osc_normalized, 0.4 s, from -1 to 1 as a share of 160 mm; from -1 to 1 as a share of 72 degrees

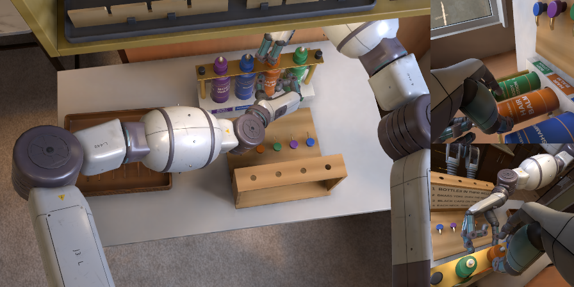R 834 -159 255, 0 0 -100, -71 70 0, 45, tips 21 26 153, 30 91 155, 6 91 154. L 794 -159 165, 93 -6 -37, 7 100 0, 36, tips 21 -19 154, 21 -97 155, 9 -54 92. Base. Camera 263 77 1195, 33 -4 -94, -13 -99 0

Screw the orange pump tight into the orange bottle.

[0.005, 0.011, -0.138, 0.000, 0.000, 0.000, 0.25, 0.000, 0.000, 0.000, 0.000, 0.000, 0.000, 0.000, 0.000, 0.000, 0.071, -0.005, 0.000, 0.000, 0.000, 0.000, 0.39, 0.000, 0.000, 0.000, 0.000, 0.000, 0.000, 0.000, 0.000, 0.000, 0.000, 0.000, 0.000]
